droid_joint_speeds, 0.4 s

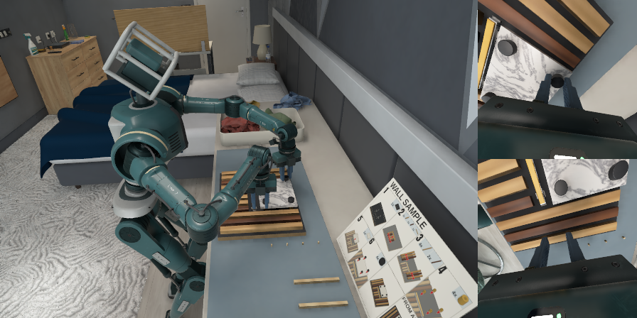R joints 66 49 -65 111 78 -102 149, 429 -213 122, 0 0 -100, 100 -3 0, 33. L joints 85 3 -93 55 -92 85 164, 557 -1 89, 0 0 -100, 93 36 0, 24. Torso joints 377. Base. Camera 358 -1075 858, 0 85 -53, 100 -4 -5

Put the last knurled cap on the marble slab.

[0.00, 0.00, 0.00, 0.00, 0.00, 0.00, 0.00, 0.70, -0.04, -0.01, -0.02, -0.03, -0.02, -0.03, -0.01, 1.00, 0.000, 0.000, 0.000, 0.000]
